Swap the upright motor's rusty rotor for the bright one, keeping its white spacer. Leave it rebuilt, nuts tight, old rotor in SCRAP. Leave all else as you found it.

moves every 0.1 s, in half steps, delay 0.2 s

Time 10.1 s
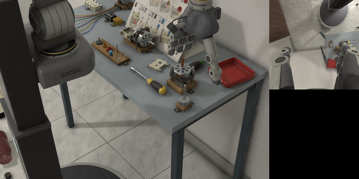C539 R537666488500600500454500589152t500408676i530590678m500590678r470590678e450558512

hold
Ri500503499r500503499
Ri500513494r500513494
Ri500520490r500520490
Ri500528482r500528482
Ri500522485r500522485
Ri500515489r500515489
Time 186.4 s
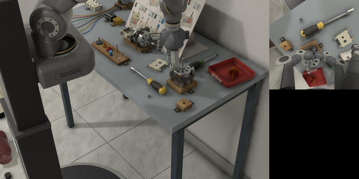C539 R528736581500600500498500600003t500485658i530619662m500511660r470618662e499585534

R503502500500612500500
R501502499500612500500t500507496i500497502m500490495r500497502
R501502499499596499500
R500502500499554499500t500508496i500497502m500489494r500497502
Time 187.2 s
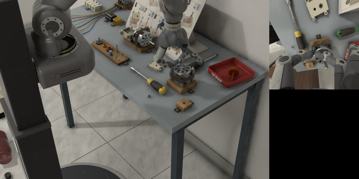C539 R528736581500600500593500537003t500485658i530611667m500511660r470611667e494581547

R500502500500494500500t500501499i500501500m500498499r500501500
R500502500500480500500t500499500i500502499m500501500r500502499e508504485
R500502500500452500500t500497500i500501499m500503500r500501499
R500502500501424501500
R499500501500402500500
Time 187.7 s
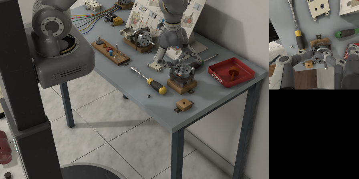C539 R528736581500600500590500544003t500485658i530611668m500511660r470611668e494581546

R499500501500390500500
R497500500500388500500i500501499m500501500r500501499
R500500500500390500500t500501500i500507495r500507495
R500500500500394500500i500510493r500510493
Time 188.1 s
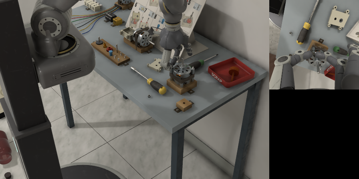C539 R528736582500600500541500591008t500482658i530611667m500514660r470611667e497583539

R500500500500396500500t500501500i500510493r500509493
R499500499500396500500i500507495r500507495
R499500499500398500500e513516469
R497500500500432500500r500503498
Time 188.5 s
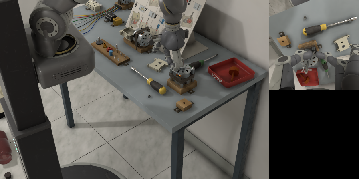C539 R527736582500600500461500592008t500483658i530621661m500514660r470620661e500586532

R500500500500474500500i500502498
Ri500503497
hold
Rt500503500m500498500r500501499
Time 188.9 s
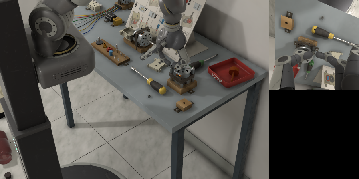C539 R527736581500600500420500560008t500483658i530622660m500514660r470624658e502588527

R500500500500504500500t500505500m500495500
R500500500500508500500t500505500
R499500501500508500500t500499499m500495500
R499500501500510500500t500502498i500503497m500497498r500501499
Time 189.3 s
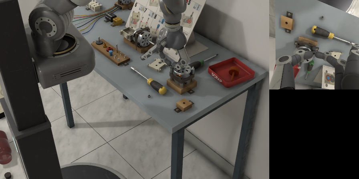C539 R527736581500600500422500562004t500485658i530622660m500512660r470623658e502588528

R499502501500532500500t500503498i500501499m500495497r500499500
R500502500500560500500t500505498r500499501
R500500500500582500500i500500499r500499501e492492521
R501502501500598500500i500500499
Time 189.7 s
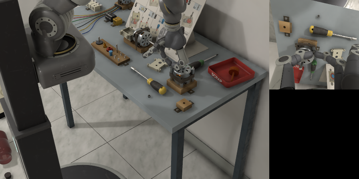C539 R527736581500600500435500576003t500484658i530621661m500511660r470621660e502587529

R501502501500604500500i500501499m500494497r500499500
R501502501500608500500t500505498i500502498
R501502501500610500500t500506497i500503498m500493496r500499501
R500502500500612500500m500492496r500495504
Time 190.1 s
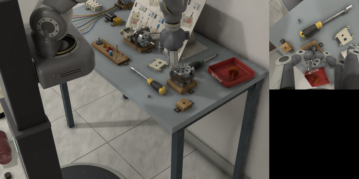C539 R528736581500600500504500600003t500485658i530616664m500511660r470620661e499585535

R501502499500614500500e489490532
R501502499500612500500t500507497i500501499m500490495r500497502
R501502499500584500500t500507496m500490494r500497502
R500500500500538500500t500508496m500489494r500497502
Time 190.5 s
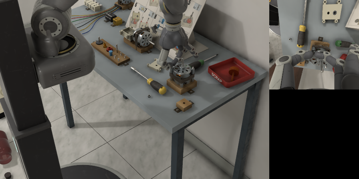C539 R528736581500600500579500562003t500485658i530617664m500511660r470615665e496582542

Ri500501499m500488493r500496503
R500502500500500500500
Rt500509495m500487492r500497502
hold
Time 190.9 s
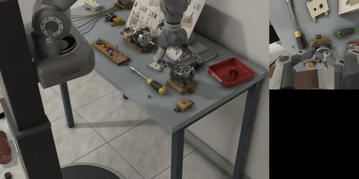C539 R528736581500600500592500538003t500485658i530614666m500511660r470612667e495581546

R500502500500496500500t500505497i500502499m500493496r500499500
R500502500500492500500t500499500i500501500m500499500r500501499
R500502500500474500500t500498500m500501500r500502499
R500502500500444500500t500497500m500503500
R499502501500416500500
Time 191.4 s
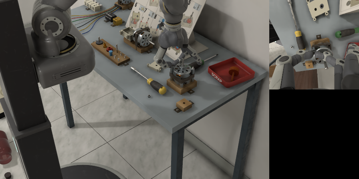C539 R528736581500600500592500540003t500485658i530614666m500511660r470610668e495581545

R499500501500396500500
R499500501500388500500
R497500500500390500500t500501500i500504497m500501500r500503498
R500500500500392500500i500508494r500508494e516516461
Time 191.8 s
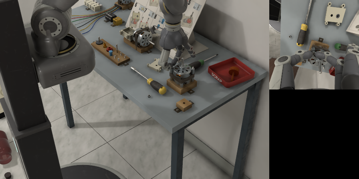C539 R528736582500600500554500584008t500482658i530612667m500514660r470612667e497582540

R500500500500394500500i500510492r500510492
R499500499500396500500i500506495r500508493
R497500500500396500500i500506495
R497500500500406500500
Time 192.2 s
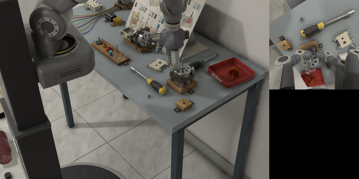C539 R527736581500600500474500596008t500483658i530618663m500514660r470618663e500586532

R500500500500444500500r500502499
hold
hold
hold
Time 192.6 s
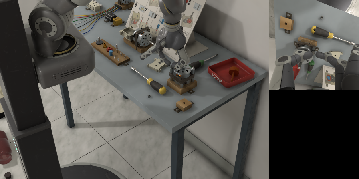C539 R527736581500600500421500561008t500483658i530623659m500514660r470623658e502588528

R500500500500504500500i500501498m500495500r500501499
R500500500500508500500
R500500500500508500500m500495500
R500500500500514500500i500502499m500498500
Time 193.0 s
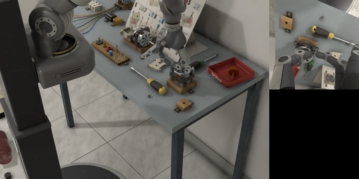C539 R527736581500600500421500562007t500483658i530623658m500514660r470624658e502588528

R500500500500538500500t500504498i500500501m500496497r500498502e498498507
R500500500500564500500i500497503r500496504
R501502499500586500500m500495497
R501502501500600500500t500504498i500497503
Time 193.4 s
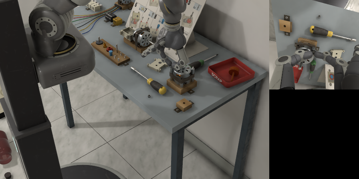C539 R527736582500600500432500574004t500483658i530626656m500510660r470625657e502587529

R501500501500606500500i500495504m500494497
R501500499500608500500t500505498i500495504m500493497r500498501e489490529
R501500499500610500500
R501502499500612500500t500505497i500496503m500492496r500498502
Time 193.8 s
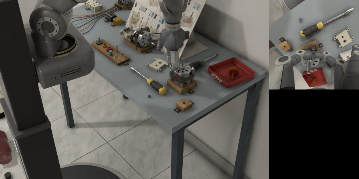C539 R528736582500600500498500600003t500484658i530621660m500511660r470621660e499584535

R501502499500612500500t500506497i500496503m500491495r500494504
R501502499500610500500i500496503m500490495
R500502500500576500500t500507496i500496502m500489494r500496503
R500502500500530500500i500497502m500488494r500497502
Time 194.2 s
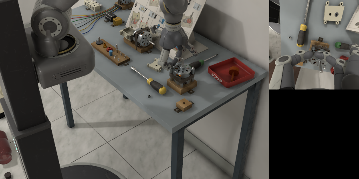C539 R528736581500600500574500567003t500484658i530615664m500511660r470618663e496582542

hold
Rt500508496i500498501m500487493r500496502
Rm500488493r500497502
R500502500500496500500t500504498i500499500m500494497r500500501
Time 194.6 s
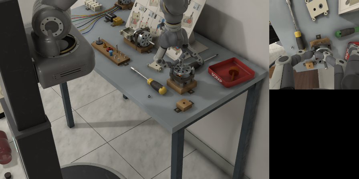C539 R528736581500600500593500537003t500484658i530612667m500510660r470612667e495581546

R500502500500490500500t500499500i500502499m500501500r500502499
R500502500500466500500t500498500m500502500
R499502501500436500500t500497500m500503500
R497500500500410500500r500501499e514510468
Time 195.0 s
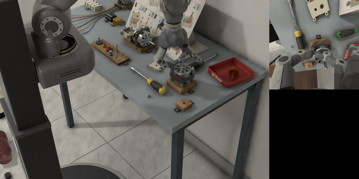C539 R528736581500600500590500543003t500484658i530611667m500510660r470611668e495581545

R497500500500394500500
R500500500500390500500t500501500i500505496m500502500r500506496
R499500501500390500500i500509493r500509493
R499500501500392500500i500510492r500510492
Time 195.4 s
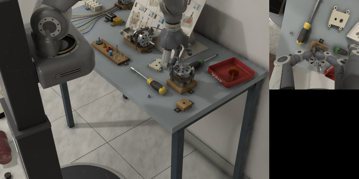C539 R528736581500600500541500591008t500481658i530612667m500513660r470612667e497583539

R499500499500394500500i500508494r500507494e514516465
R499500499500396500500i500505496r500505496
R499500499500396500500
R499500501500412500500
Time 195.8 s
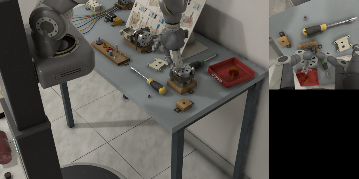C539 R527736581500600500460500592008t500483658i530623658m500514660r470622659e500586532

R500500500500454500500
R501500499500488500500
R500500500
hold
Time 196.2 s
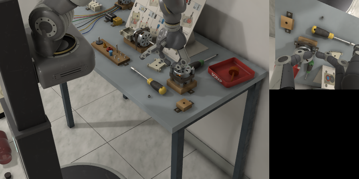C539 R527736581500600500421500561008t500483658i530624657m500514660r470625657e502588527

Rt500505500m500495500
R500500500500506500500
R500500500500508500500t500502500m500495500
R499500501500508500500t500501499m500498499
R499502501500520500500t500503498i500498502m500495497r500498501
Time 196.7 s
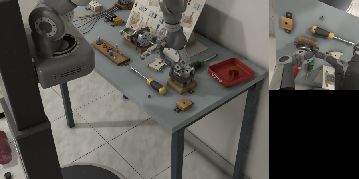C539 R527736581500600500422500563003t500485659i530624657m500512660r470625657e502588527

R500502500500546500500t500504497i500496504m500495497r500497502e498498510
R500502500500572500500i500495504r500496503
R501502501500590500500t500504498r500496504
R501500501500602500500i500499501
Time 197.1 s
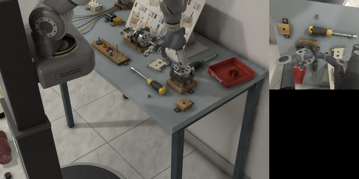C539 R527736581500600500435500576003t500484658i530623659m500511660r470622659e502587529

R501500501500606500500i500498501r500496503e489488529
R501502501500608500500r500500499
R500502500500612500500
R501502499500614500500t500505498i500498501m500494497r500498501
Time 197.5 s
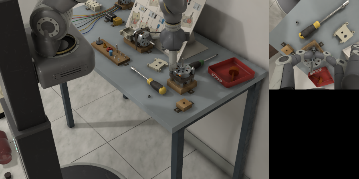C539 R528736581500600500514500599003t500484658i530618662m500511660r470617663e499585535

R501502499500612500500
R501502499500602500500t500506497i500498502m500492496r500497503
R500500500500562500500i500498502r500497503e492496518
R500500500499522499500t500507496i500497503m500491495r500497503
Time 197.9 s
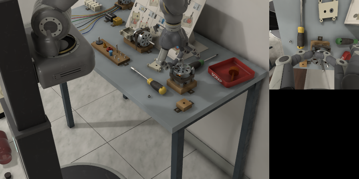C539 R528736581500600500584500554003t500485658i530616664m500511660r470616663e496582543

hold
Rt500508496i500497502m500489494r500497502
R500502500500498500500t500506497i500498501m500491496r500499500
R500502500500494500500t500502499i500500499m500497499r500501499
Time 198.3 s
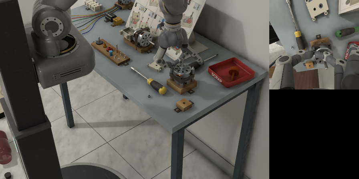C539 R528736581500600500593500537003t500485658i530613666m500511660r470614666e494581546

R500502500500486500500t500499500i500502498m500501500
R500502500500458500500t500497500m500502500
R500502500500428500500m500503500
R500502500499406501500i500501500
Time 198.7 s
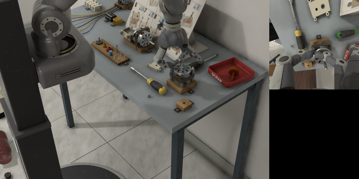C539 R528736581501600500589500546003t500485658i530613666m500511660r470614665e495581545

R499500501499392501500
R499500501501388501500t500501500i500504498m500501500r500503498e519516456
R497500500501390501500i500506495m500501500r500507495
R499500499500394500500
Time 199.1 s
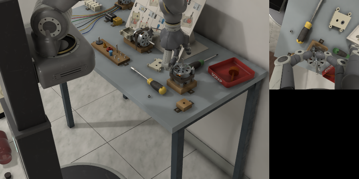C539 R528736582500600500534500594008t500482658i530614665m500514660r470614665e498583540

R497500500500396500500i500504496r500505496e516516464
R499500501500396500500i500508493r500503497e516520458
R500500500500396500500i500510492
R500500500500424500500r500502498
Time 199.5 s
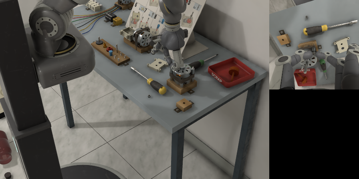C539 R527736582500600500455500589008t500483658i530616664m500514660r470622660e501586531

R499500501500466500500i500503497r500504496
hold
Rr500503497
Rt500500499i500501499m500499500r500504496
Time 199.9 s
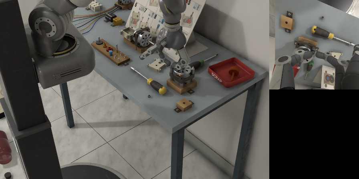C539 R527736581500600500420500560008t500483658i530624657m500514660r470620661e503589526

R500500500500504500500i500501499m500495500
R500500500500506500500
R500500500500508500500m500495500
R500500500500508500500m500499500
R501500499500526500500t500503499i500498502m500496497r500503497
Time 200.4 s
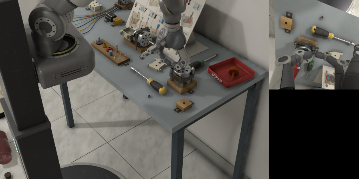C539 R527736581500600500422500562005t500483658i530624657m500511660r470620661e503589526

R501500499500556500500t500504499i500495504m500495497r500502498
R501500501500580500500i500494505r500502498e488484535
R501500501500598500500i500495504r500502498
R503502500500608500500t500504498i500496503m500493496r500502498
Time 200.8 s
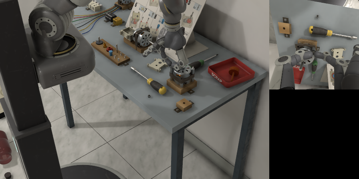C539 R527736581500600500438500579004t500484658i530623658m500511660r470618662e502588528

R503502500500610500500t500505498i500496503r500502498
R501500499500610500500i500496503m500492496
R501500499500612500500
R501502499500614500500t500506497i500497503m500490495r500503497
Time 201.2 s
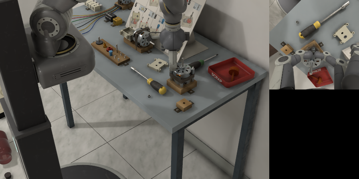C539 R528736582500600500513500599003t500484658i530617663m500510660r470615665e499584537

R501502499500610500500
R501502499500588500500t500507496i500497502m500488494r500503497
R500502500500544500500i500499501m500488493r500504497
hold
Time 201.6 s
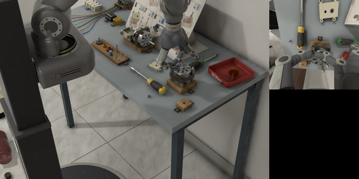C539 R528736581500600500583500555003t500484658i530615665m500510660r470613667e495581545

Rt500509495i500498501m500487492r500504497
Ri500501499m500486492
R500502500500496500500t500505497m500492496r500501500
R500502500500492500500t500501500i500502499m500499500r500499500
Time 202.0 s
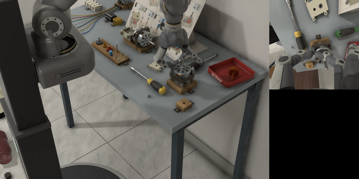C539 R528736581500600500593500537003t500484658i530613667m500510660r470614666e494581547

R499502499500474500500t500498500m500501500
R499502501500444500500t500497500m500503500r500499501
R499502501500418500500r500501500
R497500500500398500500e517512463
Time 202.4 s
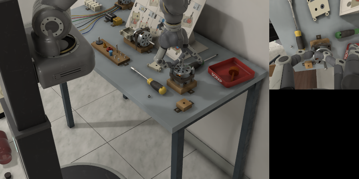C539 R528736581500600500589500545003t500484658i530615665m500510660r470613666e494581546

R497500500500388500500t500500499i500503498m500503500r500502498
R499500499500388500500t500502500i500506495m500502500r500506495
R499500501500390500500
R499500501500392500500i500509492r500506495
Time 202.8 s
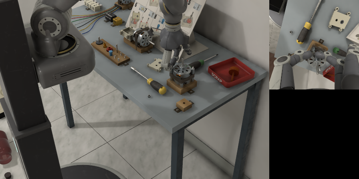C539 R528736581500600500536500593008t500481658i530614666m500513660r470614666e498583539

R499500499500392500500i500509492r500505496
R500500500500394500500r500505496
R500500500500406500500i500505496e511516471
R500500500500444500500i500505496r500505495
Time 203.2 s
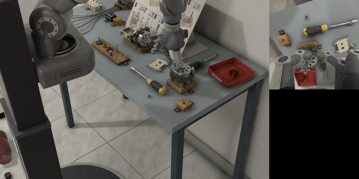C539 R527736581500600500455500589008t500483658i530618662m500515660r470616664e501586532

Rr500504496
Rr500504496
Rr500503497
R500500500m500495500r500505495
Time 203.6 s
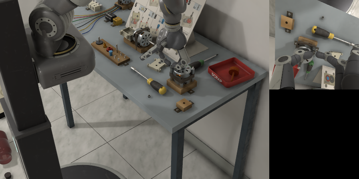C539 R527736581500600500420500561008t500483658i530623659m500515660r470620661e502588528

R500500500500504500500
R500500500500508500500m500495500
R500500500500508500500m500499499
R500500500500514500500t500503498i500500499m500496497r500504497
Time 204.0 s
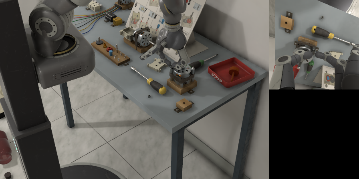C539 R527736581500600500421500562005t500483658i530623659m500512660r470619662e502588528

R500500500500540500500t500504498i500499501m500495497r500503498
R500500500500568500500i500499501r500502498
R501500501500588500500r500499500
R501500501500600500500t500504498i500499500m500494497r500499501e492490526
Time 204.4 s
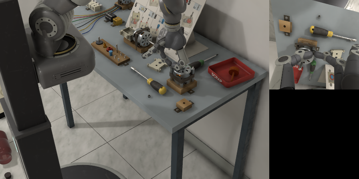C539 R527736581500600500433500574004t500484658i530621661m500511660r470621660e502587529

R501500499500606500500t500505498i500498501
R501502499500608500500i500498501m500493496r500502498
R501502499500610500500t500505497i500495504m500492496r500501499
R501502499500614500500
